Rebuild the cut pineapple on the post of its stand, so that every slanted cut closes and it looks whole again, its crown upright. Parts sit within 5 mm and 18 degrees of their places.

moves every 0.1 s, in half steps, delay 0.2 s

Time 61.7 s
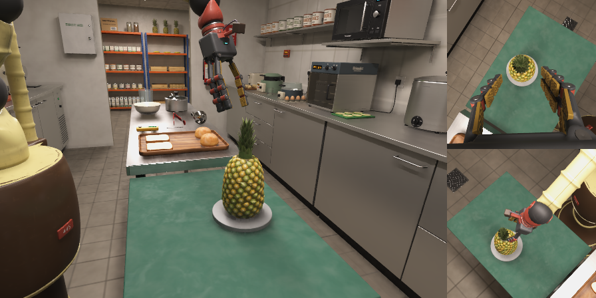C519 R511528430529593476437499422080e398416422

hold
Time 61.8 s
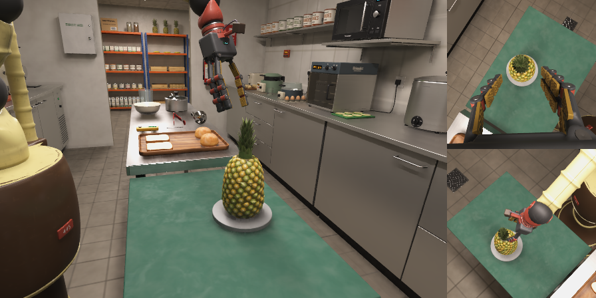C519 R511528430529593476437499422080e398416422

done
